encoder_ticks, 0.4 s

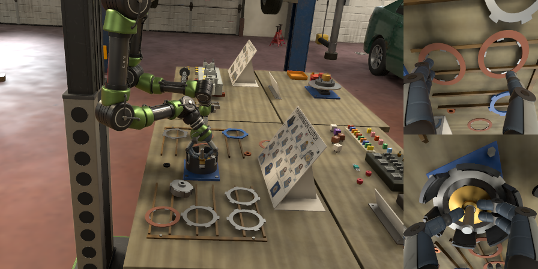R joints -47 -15 102 -42 -69 -109, 355 -38 878, 7 -3 -100, -96 25 -7, 21, tips 0 -19 128, 12 18 130, -12 19 130. L joints -12 -15 105 -40 -92 -88, 367 233 892, 0 0 -100, 16 99 0, 126, tips 0 76 145, 12 -74 147, -12 -74 146. Torso joints 781. Base. Camera 296 -1569 1650, 3 92 -40, 100 -1 5
1510,1881,3206,1576,1263,807,21,0,-19,128,12,18,130,-12,19,130,1916,1877,3247,1596,1000,1044,126,0,76,145,12,-74,147,-12,-74,146,781,0,0,2048

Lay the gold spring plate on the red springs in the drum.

1509,1880,3205,1575,1263,809,34,0,-25,129,12,28,130,-12,24,130,1916,1876,3249,1596,1000,1044,126,0,75,145,12,-74,147,-12,-74,146,781,0,0,2048
